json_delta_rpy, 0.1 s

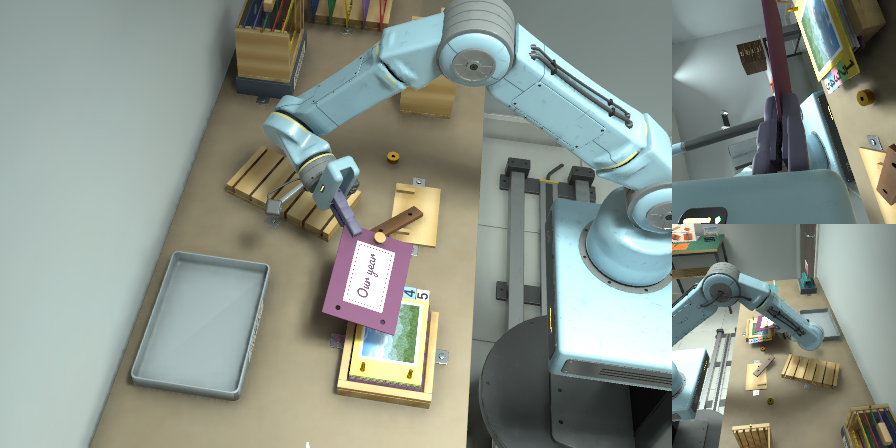R 526 143 928, -59 76 -28, 25 -16 -95, 2. Camera 474 866 1859, 7 -62 -78, -99 -14 3

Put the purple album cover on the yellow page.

{"arm": {"position": {"x": -8.1, "y": 11.9, "z": -7.2}, "rotation": {"roll": 0.5, "pitch": 3.4, "yaw": 0.6}, "grip": 0.00}}
